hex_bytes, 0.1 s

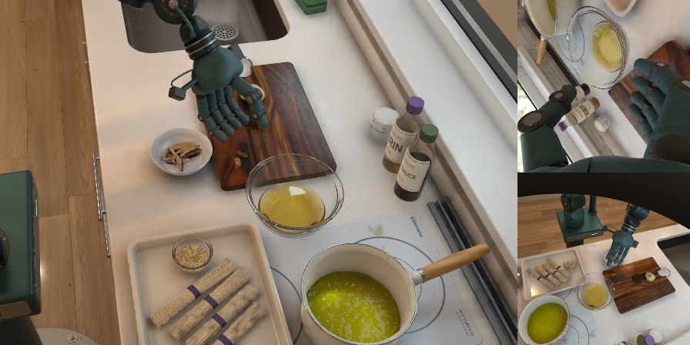R 22 817 827, 52 75 -41, -59 66 46, 70, tips 0 -45 144, 35 42 146, 12 44 147, -12 43 146, -35 43 147. Camera 999, 4 76 65, 100 -6 0

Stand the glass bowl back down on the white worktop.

done
